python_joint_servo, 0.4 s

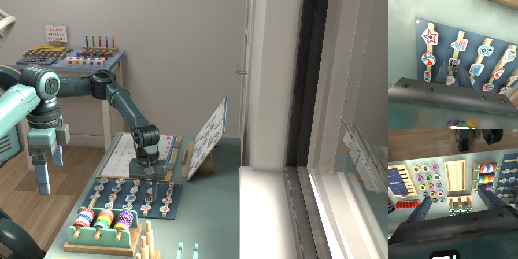R joints 130 68 -94 121 -59 110 -122, 316 -284 295, 0 0 -100, 0 100 0, 110. L joints 91 19 -106 81 -87 75 -36, 506 66 17, 0 1 -100, -99 14 0, 23. Torso joints 325. Base. Camera 576 -1168 795, 5 91 -41, 100 -5 2
right.servo_j([2.268, 1.193, -1.633, 2.107, -1.028, 1.928, -2.134])
right.gripper.move(0.110)
left.servo_j([1.580, 0.327, -1.842, 1.409, -1.523, 1.313, -0.633])
left.gripper.move(0.023)
torso.move(0.325)
base.move(0.000, 0.000, 0.000)

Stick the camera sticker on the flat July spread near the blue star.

right.servo_j([2.276, 1.185, -1.628, 2.096, -1.018, 1.938, -2.133])
left.servo_j([1.648, 0.458, -1.874, 1.506, -1.487, 1.313, -0.681])
left.gripper.move(0.019)
torso.move(0.320)
